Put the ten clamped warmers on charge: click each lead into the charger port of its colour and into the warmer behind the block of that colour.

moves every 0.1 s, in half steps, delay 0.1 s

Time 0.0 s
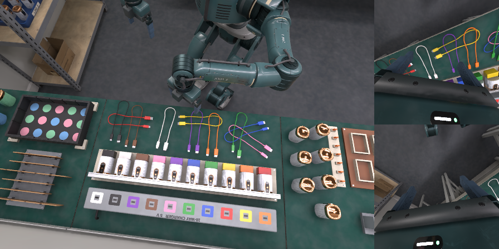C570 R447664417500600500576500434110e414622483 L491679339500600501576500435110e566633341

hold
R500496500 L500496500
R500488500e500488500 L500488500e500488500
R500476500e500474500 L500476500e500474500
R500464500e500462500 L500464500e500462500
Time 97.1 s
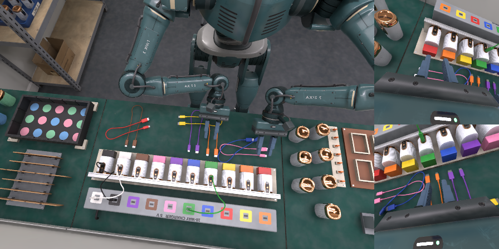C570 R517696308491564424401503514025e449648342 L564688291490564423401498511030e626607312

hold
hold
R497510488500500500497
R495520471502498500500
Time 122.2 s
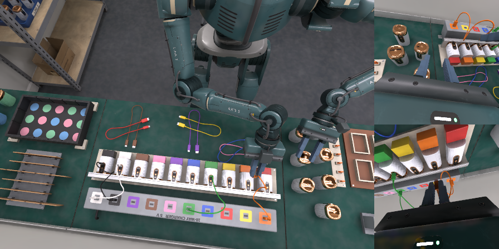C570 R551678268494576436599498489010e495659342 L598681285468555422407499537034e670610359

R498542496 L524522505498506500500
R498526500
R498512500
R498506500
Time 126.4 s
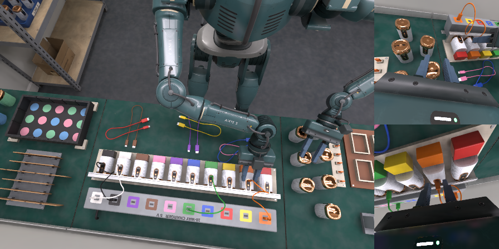C570 R550690267495576435599498489029e483629322 L601684285467554423408499539034e671611361

R500476516e499462488
R502456532e489474493 L498500500
R503436547500500502500e487470492 L496500500
R494436556501496512500e493464491 L492498501500498500500
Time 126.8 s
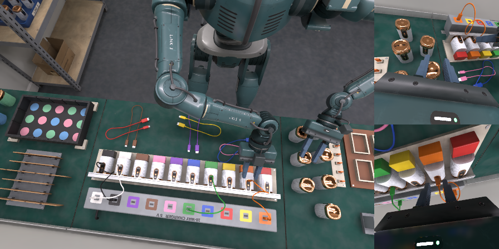C570 R550683272495576436599498489029e482621319 L601683285466554423408499539034e671610361

R477450558503492529500 L490500503502494500500
R457470557509488547500e515452492 L486500502502492498500
R443486558515484562500e525450493 L484500502502492498500
R435496561522482567500 L482500502502494498500
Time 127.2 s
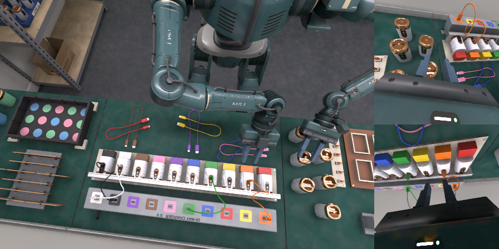C570 R544674285480576438597523497029e483612318 L598683286470555422406499535034e670612358

R432498563530482568500e524466499 L484500502502494500500
R433500561539482565500e530446497 L482498502502492500500
R433504561547482562500e530446501 L483502504502492498500
R433512559556484557500e522464503 L483502504504492498500
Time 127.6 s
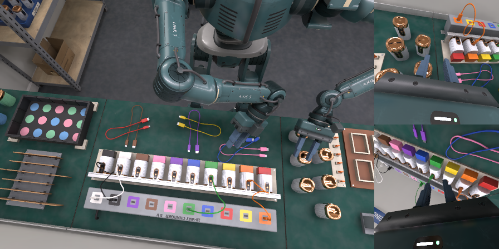C570 R530674298453573450575562520029e489602317 L594683286474556421405499530034e668613353

R434520553561486549500e516478502 L482498502502492500500e487502472
R434532547568486542500e500502500 L482500502502492500500e485504472
R434536545573488535500 L484500502502492498500e487504474
R434542545575488527500 L483504504504492498500e487510476
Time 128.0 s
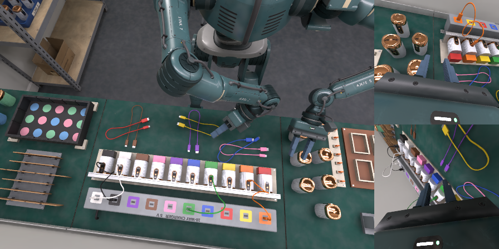C570 R516679309433570476548565559029e489602317 L591683287479558421403499524034e665615348

R436540545579488517500 L481500504502494498500e485510476
R443540542577488509500 L481500504502494498500e483508474
R451540537576490501500 L483502504502492500500
R467540528561494495500 L484508502502492500500
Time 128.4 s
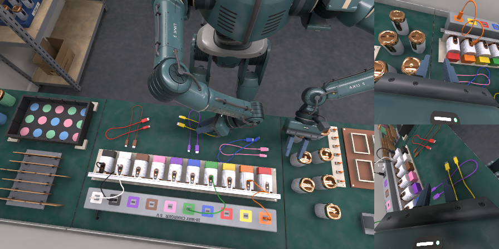C570 R503688318426567509535527590029e481610318 L587683288484560421402499519034e661616342

R484536516541496495500 L482518502502492500500
R495528506521496496500 L484520502502492500500
R500518502508498499500 L484518502502494498500
R500510500 L486514502502494498500
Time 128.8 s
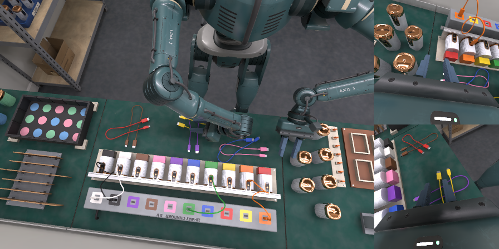C570 R500695321428565524533501595029e479616318 L584687288489561422401499514034e657620337

R500506500 L490506503502496500500
L496502502
hold
hold
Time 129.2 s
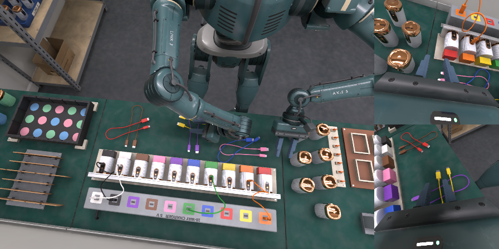C570 R500696321428565524533501594029e480617318 L582688289490562422401499511034e655622335

R487508505500502500500
R473518511500504500500
R458530519498506500500
R451536523498506500500
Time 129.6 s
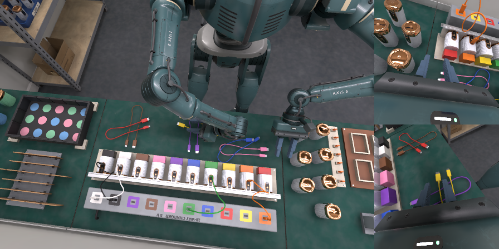C570 R495699323428565526535502594029e475618319 L582688289490562422401499511034e655622335

R460536518500506500500
R477530509
R492520503
R498514502
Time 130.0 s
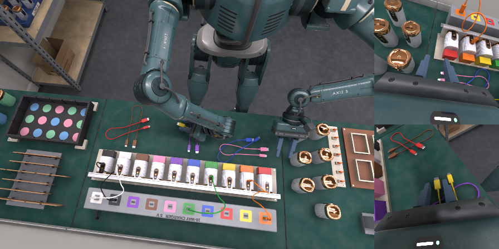C570 R489705326429565528538501593029e471622320 L582688289490562422401499511034e655622335

hold
hold
R500504500498500498470 L498500500500498500540
L498500500500498500540
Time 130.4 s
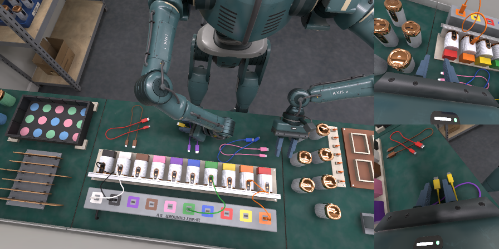C570 R489706326429565528538501593024e472622320 L582688289491562422401499511039e655622335

R498504496498500500500 L500500500500500500540
L500502498500500500540
L500500498500500500540
L500500500500500500534
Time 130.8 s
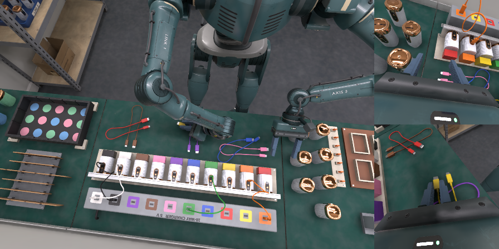C570 R489706326429565528538501593014e472622320 L582688289491562422401499511075e655622335

hold
hold
hold
hold
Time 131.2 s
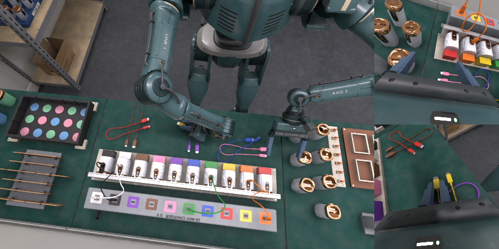C570 R489706326429565528538501593014e472622320 L582688289491562422401499511100e655622335

R498500496 L500498500
R498488496e498482496 L500482502
R498468496 L499466506
R504436496500496500500 L501472510
R511410493500490500500 L500488514
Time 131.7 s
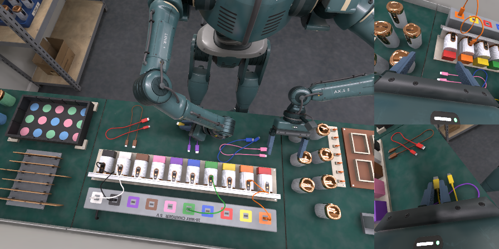C570 R489701325429565527537502593014e470616319 L582684290491562422401499511100e656620336

R520394486500480500500 L500498516
R527386479502474500500e521406492 L502500516e502502504
R531380475502468502500e537390496 L502502516e504498502
R533378476500466502500e548380505 L502502518
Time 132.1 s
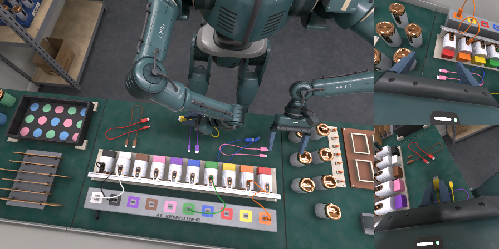C570 R493679322426566515522502598014e473597318 L582683293491562422401499511100e657620337

R535380476500466502500e548370520 L502500518
R535380474500466500500e548364536 L502500516
R535380476500466500500e537380545 L502500516
R535380476500468500500e530388554 L502500516
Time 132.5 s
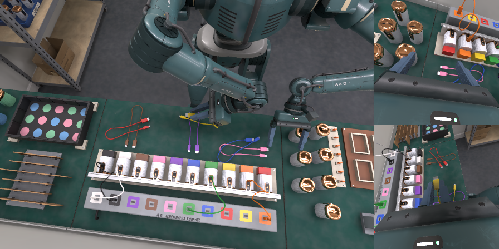C570 R501653317425566495496502600014e482570325 L583683297491562422401499511100e657621338

R535380476500468502500e523398561 L502500518
R535380474500466502500e516406568 L502500518
R533386474500466500500e508416571 L500500516
R527394473500468500500e500430566 L500498516
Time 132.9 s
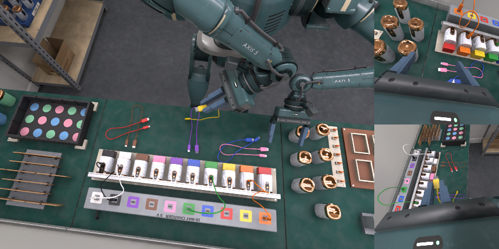C570 R508627312428565477471502596014e486550339 L583683300491562422401499511100e658621339

R519410472500468500500e486454549 L502498516502500498500
R512428469500468502500e474472531 L502498514
R506454466500470502500e474486517 L499496506
R506474464500470500500 L496496500
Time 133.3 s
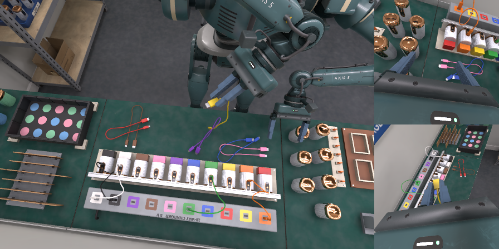C570 R512610305435565460449503586014e482542347 L583683304491563422401499511100e658622340

R506490466500470500500 L479498504
R508498467500468500500 L456502513
R508502467500468500500 L425508522
R508502467500470500500 L400512527
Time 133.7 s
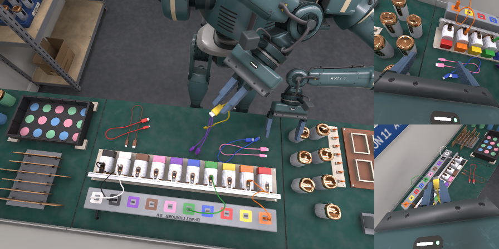C570 R514607298446565446431502572014e476543346 L577682305491563423401499511100e650628332

R506502468500470500500 L387514523498500500500
R505500470500472500500 L383516517e367564448
R507500477500478500500e473512491 L382514513
R504500484500484500500 L382514511
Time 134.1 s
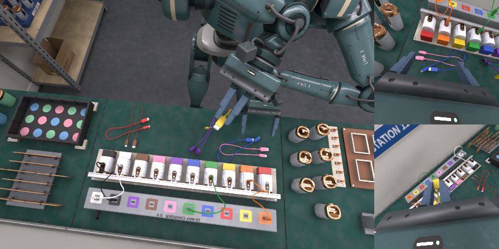C570 R515608292458565436417503556014e470545345 L553686310492562422401499510100e622642321

R503500492 L384514511
L388514511
L412510510
L441506507
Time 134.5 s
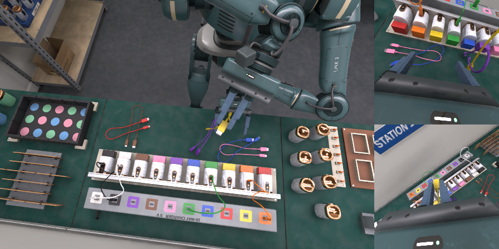C570 R516608290462565434415503552014e469546345 L529689312492562422400499510100e599649321

L471504503
R500500500
L500500500
hold
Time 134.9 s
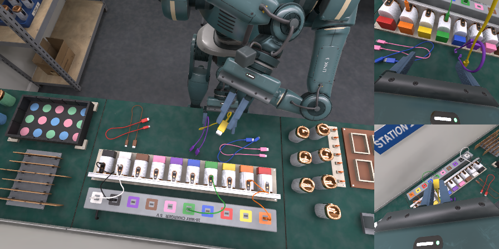C570 R516608290462565434415503552014e469546345 L524689313492563422400499510100e595650322

hold
hold
hold
hold
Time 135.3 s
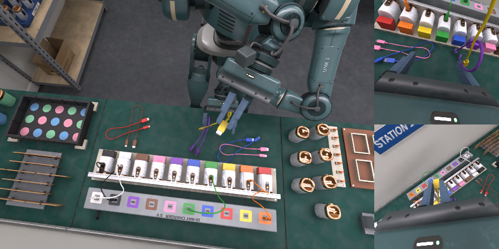C570 R515608290462565434415503552014e469546345 L524689313492563422401499510100e596650322

R502492500
R504482498
R506470499
R510462499
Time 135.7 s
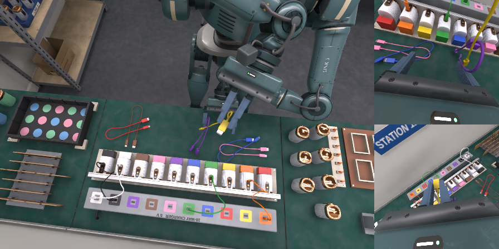C570 R516605290462565434415503552014e469545346 L524689313491563422401499510100e596650322

R512456499 L502500500
R516460498500498500500 L506500499
R525472497500494500500 L521496496500496500500
R531484493500492502500 L535492494500492500500
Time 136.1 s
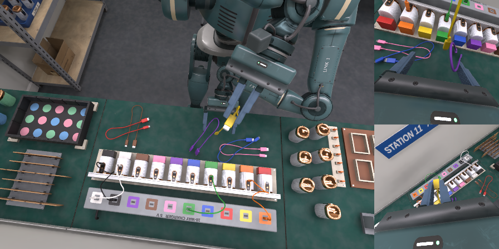C570 R519597290463565434414503551014e470543347 L525689313492563422400499510100e597649322

R537494492500490502500 L549490494500488500500
R541500491498490500500e527500495 L557490491498488500500
R541508491500488500500e527502495 L561488491498488500500
R542512489500488500500 L559488491500488500500
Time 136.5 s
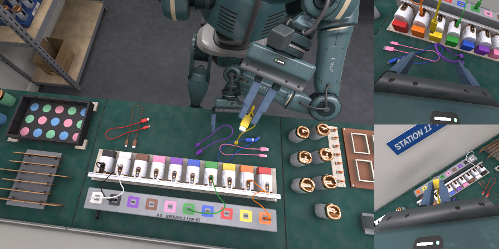C570 R527596288467564431411502545014e476543346 L535687311498562422400499502100e606648321

R541518491500488500500 L547490493500490500500
R539524490500488500500 L531494495500492500500
R539526492500488500500 L516496498
R537526492500488500500
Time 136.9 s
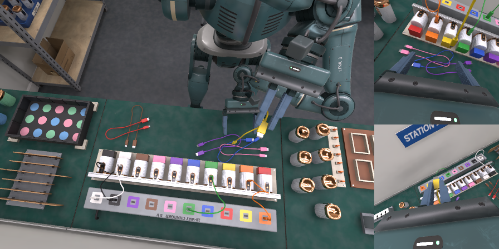C570 R536600286473564429407502537014e481546343 L544685310503562422400499495100e611647322

R529520493500490500500
R519514494500494500500
hold
R502502500500498500500
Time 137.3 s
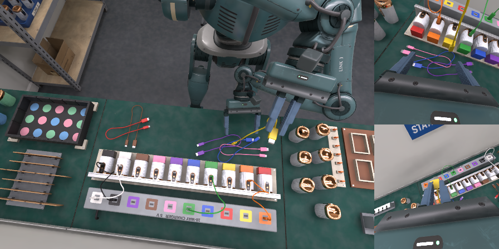C570 R541604285477565427405502531014e484548341 L545685310503562422400499495100e611647322

hold
hold
R500500500
hold
